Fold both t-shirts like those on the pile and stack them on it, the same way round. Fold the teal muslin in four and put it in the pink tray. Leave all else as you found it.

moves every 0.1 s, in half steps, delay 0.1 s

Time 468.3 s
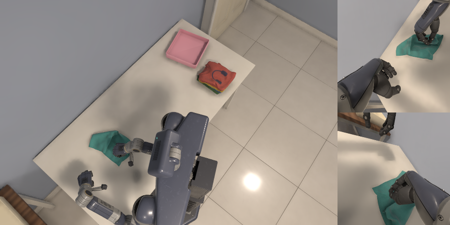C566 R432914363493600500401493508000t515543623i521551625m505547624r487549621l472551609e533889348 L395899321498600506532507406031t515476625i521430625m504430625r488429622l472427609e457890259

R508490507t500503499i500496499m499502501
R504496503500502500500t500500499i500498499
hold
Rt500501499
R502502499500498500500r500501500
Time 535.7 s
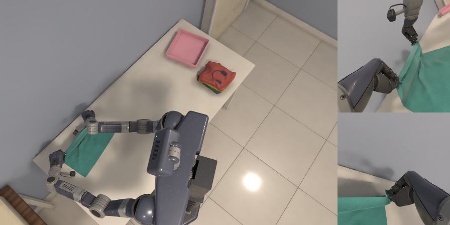C566 R379901416492599513451485586000t514536625i520549625m504548625r487547621l472549609e472877397 L349901359494590543512543411000t514464625i522452625m504451626r487453622l473451609e422861281

R533508486496494497500 L534506483488518499500e493490490
R531512487496494497500 L533510486488516499500e495494489
R531518487496494497500 L531516487489516501500
R529522486497494499500 L529520486489514501500
R527522487499494498500 L527522487491514500500
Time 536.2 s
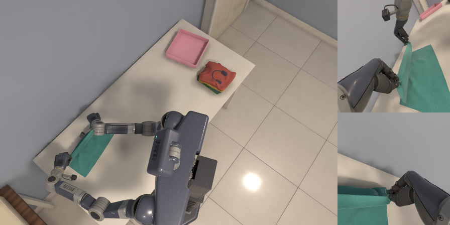C566 R388905412494599509446489584000t514536625i520549625m504548625r487547621l472549609e479882396 L357905354500594533497533406000t514463625i522452625m504451626r487453622l473451609e421861278

R526524490498494496500 L526524490491514500500
R522526491497494499500 L524524490491512500500
R522528491497494499500 L522526490491512500500
R522528491499496498500 L522528490491512500500
R518528491499496498500 L520528490492512502500
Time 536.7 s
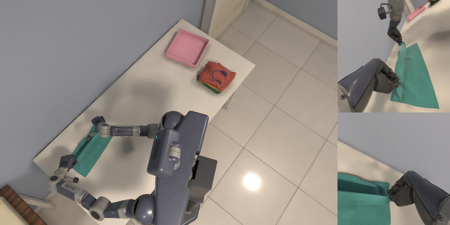C566 R394913409495600507441492581000t514536625i520549625m504548625r487547621l472549609e487887393 L364913351504597525485525404000t514463625i522452625m504451626r487453622l473451609e422861278

R514524493497496499500 L516522492492510502500
R512516497 L511514495
R506506499 L505506497498502501500
hold
hold
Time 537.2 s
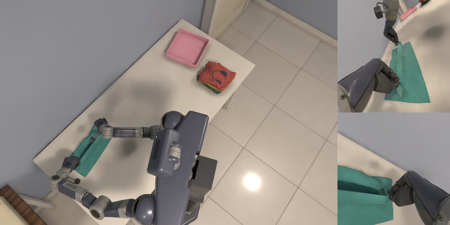C566 R396917408495600505440493580000t514536625i520549625m504548625r487547621l472549609e491889391 L366917350504598521479521405000t514463625i522452625m504451626r487453622l473451609e422861280

hold
R506502499499496498500 L505502497498502501500
R508506498499492498500 L507506497496506502500
R510510497500488500500 L511510495494508501500
R511512495499484498500 L511512495494508501500
R513514494499482498500 L512514492495508503500
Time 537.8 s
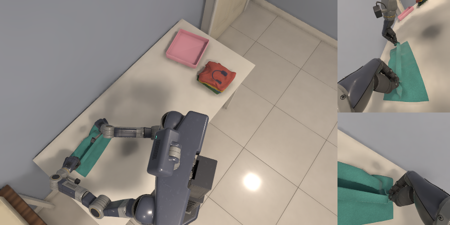C566 R397919407496600505435494576000t514536625i520549625m504548625r487547621l472549609e494890391 L367919349504598518475518405000t514463625i522452625m504451626r487453622l473451609e421861281

R513514494499482498500 L513514494495510503500
R513514494497484499500 L513514494492512502500
R511514495497484499500 L511514495492510502500
R509516496499482498500 L509514496495508503500
R509516496499480498500 L509516496496508502500
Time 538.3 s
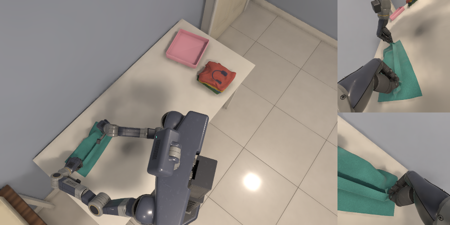C566 R400923406497600502424496565000t514537624i520549625m504545624r487547621l472549609e499891389 L369923347504599511466512407000t514463625i522452625m504451626r487453622l473451609e421859284

R509516496497478499500 L509514496496508502500
R509514496497478499500 L508514494496508502500
R509514496499478498500 L509514496496506502500
R509516496499478498500 L509514496496506502500
R507514497499482498500 L509512496
